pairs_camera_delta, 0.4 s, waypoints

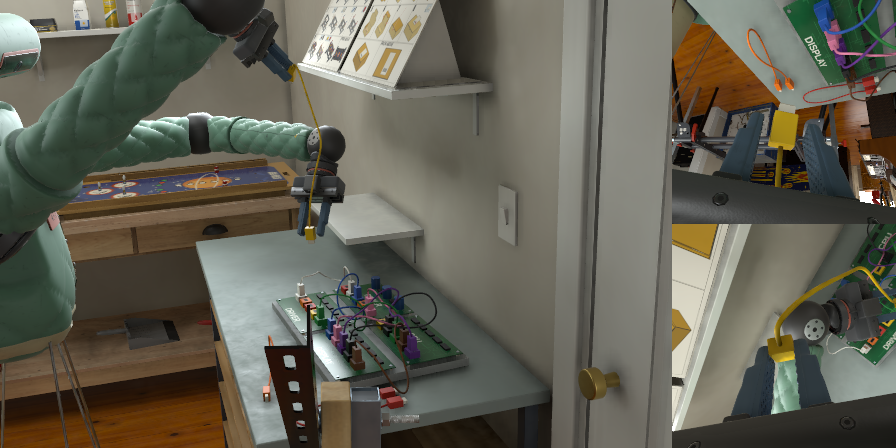R -104 -328 1639, 65 58 49, -29 78 -55, 19. L -55 13 1684, -16 93 -32, 92 2 -40, 36. Base. Camera 745, -5 -96 -28

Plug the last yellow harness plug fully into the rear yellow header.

R: position x=+0 y=+0 z=+1 grip=-18 | L: position x=-1 y=+1 z=-3 rotation rx=-0.1 ry=+0.0 rz=+0.0 grip=-36 | base forward=+0 left=+0 turn_left=+0.0
